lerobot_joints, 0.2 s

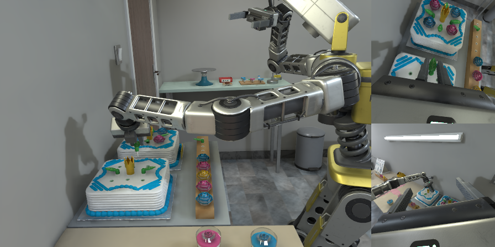R joints 81 47 -24 133 -98 65 19, 353 -70 1360, 57 82 -9, 80 -53 27, 110. L joints 79 44 -69 49 -67 76 -66, 617 288 1001, 26 -61 -75, -92 -40 1, 20. Torso joints 428. Base. Camera 114 1044 1344, 38 -87 -31, -92 -38 -5
{"right_j1.pos": 81.2, "right_j2.pos": 47.2, "right_j3.pos": -23.9, "right_j4.pos": 132.8, "right_j5.pos": -97.5, "right_j6.pos": 64.6, "right_j7.pos": 19.3, "right_grip.pos": 100, "left_j1.pos": 78.5, "left_j2.pos": 43.6, "left_j3.pos": -69.3, "left_j4.pos": 49.4, "left_j5.pos": -67.2, "left_j6.pos": 76.0, "left_j7.pos": -66.1, "left_grip.pos": 18, "t1.pos": 427.9, "forward.pos": 0.0, "left.pos": 0.0, "turn_left.pos": 0.0}

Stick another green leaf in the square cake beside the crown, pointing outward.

{"right_j1.pos": 81.2, "right_j2.pos": 47.2, "right_j3.pos": -23.9, "right_j4.pos": 132.8, "right_j5.pos": -97.5, "right_j6.pos": 64.6, "right_j7.pos": 19.3, "right_grip.pos": 100, "left_j1.pos": 79.1, "left_j2.pos": 40.0, "left_j3.pos": -68.8, "left_j4.pos": 38.1, "left_j5.pos": -66.6, "left_j6.pos": 80.6, "left_j7.pos": -75.8, "left_grip.pos": 16, "t1.pos": 427.9, "forward.pos": 0.0, "left.pos": 0.0, "turn_left.pos": 0.0}
